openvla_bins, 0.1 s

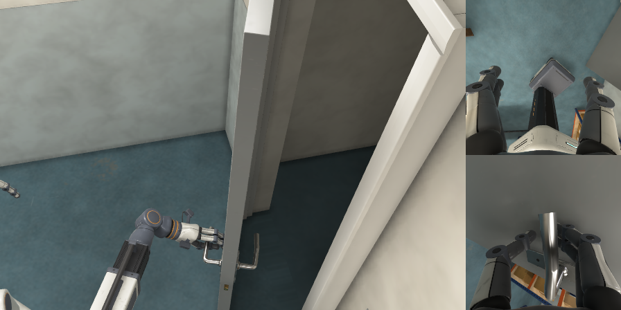R -46 283 1702, 83 34 43, 55 -45 -71, 20, tips 0 -19 146, 12 18 147, -12 18 146. L -745 126 1656, -6 59 81, 99 -6 11, 126, tips 0 75 145, 12 -74 147, -12 -74 147. Camera 2541, 6 -58 -81

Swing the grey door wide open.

124 126 126 128 128 128 103 128 126 128 128 130 128 128 132 128 128 128 128 128 128 128 255 128 128 128 128 128 128 128 128 128
